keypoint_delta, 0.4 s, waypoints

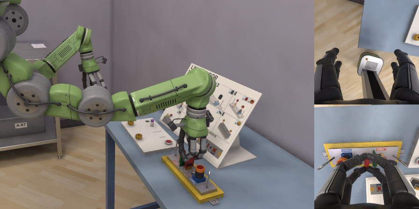R 139 523 854, -1 100 1, -43 -1 90, 0, tips 19 -5 145, 18 6 145, -18 6 146, -18 -6 145. L -261 491 1345, 21 98 -3, 57 -15 -81, 126, tips 18 74 147, 18 -74 147, -18 -74 147, -18 74 147. Base. Camera 598, 2 38 93, 100 -6 0

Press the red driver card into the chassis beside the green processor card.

R500507500t499516491i500475485m500474484r500525485 L500500500500500500500500500 B500500500
